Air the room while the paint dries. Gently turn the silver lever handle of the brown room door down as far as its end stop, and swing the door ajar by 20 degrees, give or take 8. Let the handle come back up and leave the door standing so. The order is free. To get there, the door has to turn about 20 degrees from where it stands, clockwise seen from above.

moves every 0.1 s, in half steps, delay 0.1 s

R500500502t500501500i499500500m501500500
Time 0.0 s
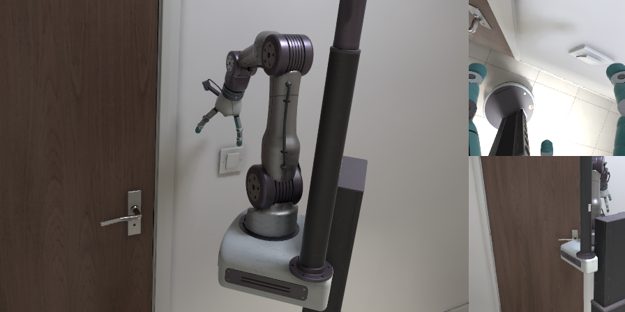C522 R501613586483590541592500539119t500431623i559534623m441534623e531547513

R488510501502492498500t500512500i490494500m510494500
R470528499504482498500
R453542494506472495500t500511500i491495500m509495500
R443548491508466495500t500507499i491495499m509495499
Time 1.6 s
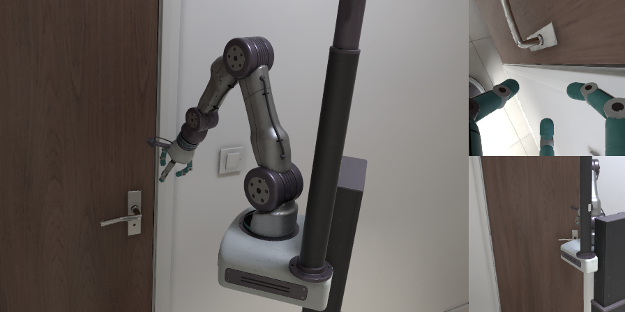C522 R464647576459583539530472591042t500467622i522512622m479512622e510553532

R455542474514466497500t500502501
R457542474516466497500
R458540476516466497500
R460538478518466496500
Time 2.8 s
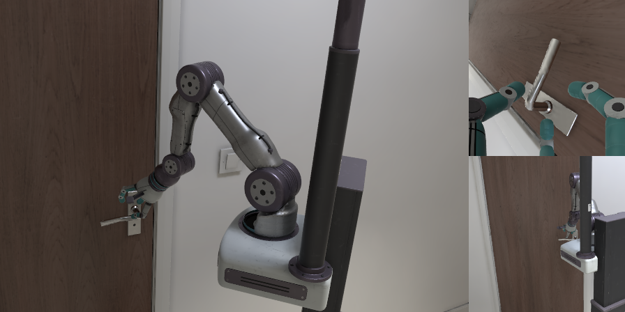C522 R441669565442573535465439571048t500469623i527515623m473515623e485572539

R486516501520480498500
R496508502510490499500
hold
hold
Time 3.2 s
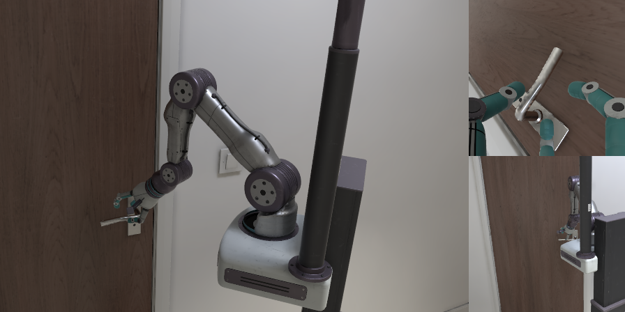C522 R440671565439571536459433562048t500469623i527515623m473515623e482575540

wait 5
R491512507t500503500i498499500m502499500
R475526514t500508498i490494497m510494497
R462540522t500504500i496498500m504498500
R458546526t500508498i490494497m510494497
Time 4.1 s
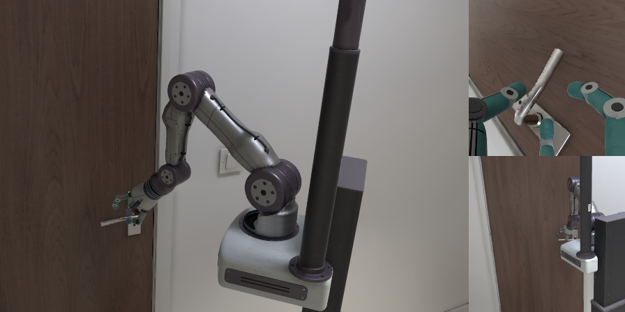C522 R436674567439571536459433562039t500473622i522513622m478513622e479580542

R462546524t500502501i500500501m500500501
R468538519t500506498i492495497m508495497
R475528514t500501501i499499501m501499501
R483522512502498500500t500503501i498499501m502499501
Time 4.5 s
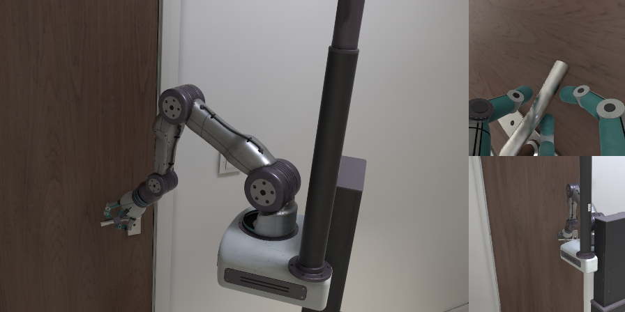C522 R429682571439571536458433562030t500477622i519511622m481511622e476587544

R493522507508492497500i504502502m500500502
R498524502516484495500t500503501m502499501
R504524500521478490500t500503500i499500500
R506526499523474488500t500511495i484491493m514492493
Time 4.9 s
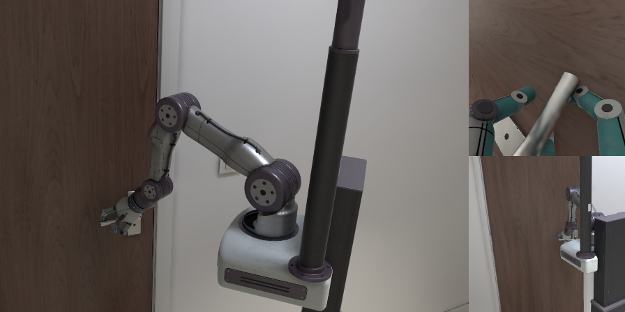C522 R426688573438570536452430554026t500481623i519511623m484509623e473593545

R508526501525474488500t500521488i471483482m525486482
R512524501527474487500t500525484i467481474m529483475
R514522499527472487500t500515491i477487483m518490486
R516520499527472485500t500507497i487493492m510494494
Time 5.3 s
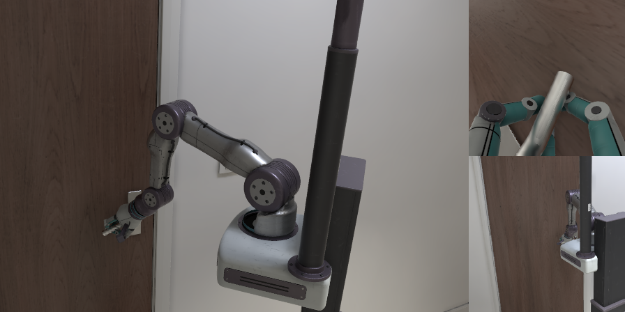C522 R427692574438569537439427531000t500494617i505503617m497502616e472598547

R518520498527474485500t500489506i511506507m488507507
R520518498525474486500i513508507m488507507
R520516498521480488500t500490504i514508506
R516514502515486493500i510506504
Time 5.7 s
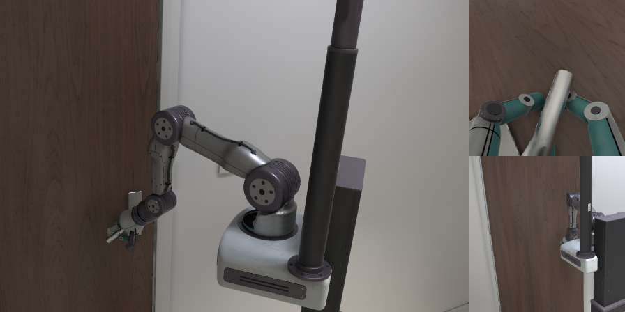C522 R429696574438568538428430507015t500486622i514508623m489506622e472602548

R513514505510492497500m498501501
R510514503i502501501
R508510501502500500500t500501500i499499500
R506506501i496498499m501500500
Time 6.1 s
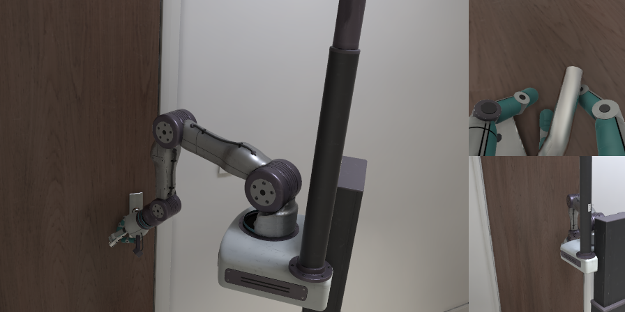C522 R432698575437567540427432500025t500483623i521512626m485508623e472604550

Ri495497498
R504502500i494496498
Ri493496497
Ri492496497
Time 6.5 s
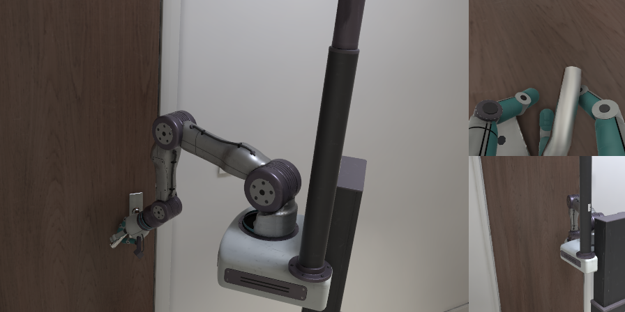C522 R432699575437567541427432500022t500484623i518511624m486508623e472605550

Ri492495497
R504500496i492495497
R505498489498498500500i491495497
R506494479i491495497
R507490469498496500500i492495497
R508486461494498503500
